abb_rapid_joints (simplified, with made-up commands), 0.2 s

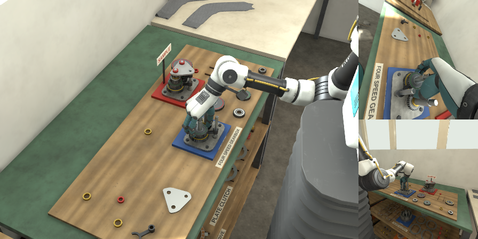R joints 1 18 102 43 -74 -42, 424 -247 79, 1 0 -100, 70 71 1, 49, tips 16 14 124, 24 78 126, 7 78 126, -10 43 56, -22 42 51. Torso joints 440. Camera 301 711 1074, 14 -70 -70, -98 -20 1
MoveAbsJ [1.4,18.2,102.4,43.1,-74.4,-42.4], v10, fine, tool0;
g_MoveTo 48.8;
Set_thumb [15.6,14.3,124.4];
Set_index [24.2,77.7,125.6];
Set_middle [6.6,78.4,126.0];
Set_ring [-10.4,43.4,55.6];
Set_little [-21.9,41.6,50.7];
Set_torso [439.6];

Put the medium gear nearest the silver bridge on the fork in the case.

MoveAbsJ [1.5,18.2,102.4,43.1,-74.5,-42.4], v10, fine, tool0;
g_MoveTo 56.9;
Set_thumb [15.6,9.3,124.4];
Set_index [24.2,82.7,125.6];
Set_middle [6.6,83.4,126.0];
Set_ring [-10.6,43.7,55.4];
Set_little [-21.5,41.6,50.6];
